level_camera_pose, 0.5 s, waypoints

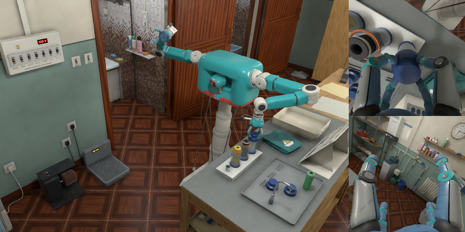R -83 549 1844, -32 7 -94, -89 33 33, 126, tips 0 -73 123, 72 0 123, 0 72 123, -72 0 123. L 519 1012 1459, 0 100 1, -48 -1 88, 52, tips 0 33 123, 33 0 123, 0 -33 123, -32 0 123. Base. Camera 1996, 1 52 85, 100 -2 0
R479637711468507406411533533126t500500500i500500500m500500500r500500500 L630753615500600501452499588052t500500500i500500500m500500500r500500500 B500500500

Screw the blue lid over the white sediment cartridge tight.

L630753615500600501400500493052t500499500
